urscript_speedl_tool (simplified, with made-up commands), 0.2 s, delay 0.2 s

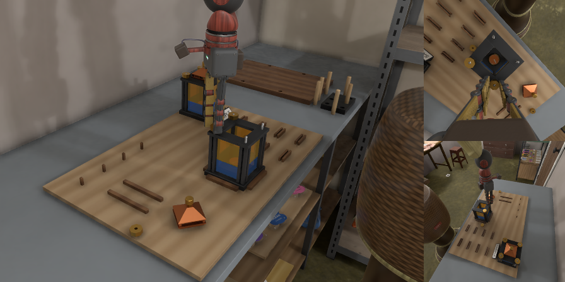R 28 388 761, 0 100 0, 22 0 -97, 23. Camera 546, 2 50 87, 100 -5 0

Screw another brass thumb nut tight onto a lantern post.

speedl(in_tool([0.000, 0.000, 0.000, 0.00, 0.00, 0.03]), a=5)
rq_move(191)
